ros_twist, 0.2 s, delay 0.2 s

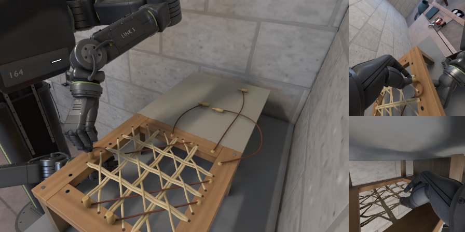R 435 -76 840, 80 -15 57, 45 79 -41, 6, tips 12 26 105, 13 53 105, 5 36 62, -9 34 56, -18 33 50. L 392 -95 923, 16 7 -98, -29 96 2, 0, tips 12 -35 103, 14 -43 105, 5 -37 58, -8 -35 52, -18 -33 47. Base. Camera 731 -315 1261, -39 73 -56, 87 49 3

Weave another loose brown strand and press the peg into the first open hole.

right_twist: {linear: {x: -0.021, y: 0.170, z: 0.005}, angular: {x: -0.04, y: -0.06, z: 0.12}}
right_gripper: {position: 0.007}
right_thumb: {thumb_x: 0.000, thumb_y: 0.000, thumb_z: 0.000}
right_index: {index_x: 0.000, index_y: 0.000, index_z: 0.000}
right_middle: {middle_x: 0.000, middle_y: 0.000, middle_z: 0.000}
right_ring: {ring_x: 0.000, ring_y: 0.000, ring_z: 0.000}
right_little: {little_x: 0.000, little_y: 0.000, little_z: 0.000}
left_twist: {linear: {x: 0.081, y: 0.205, z: 0.019}, angular: {x: 0.01, y: 0.01, z: -0.14}}
left_gripper: {position: 0.009}
left_thumb: {thumb_x: 0.001, thumb_y: 0.024, thumb_z: 0.001}
left_index: {index_x: 0.000, index_y: -0.028, index_z: 0.004}
left_middle: {middle_x: 0.000, middle_y: 0.000, middle_z: 0.006}
left_ring: {ring_x: 0.000, ring_y: 0.000, ring_z: 0.000}
left_little: {little_x: 0.000, little_y: 0.000, little_z: 0.000}
cmd_vel: {linear: {x: 0.000, y: 0.000}, angular: {z: 0.00}}
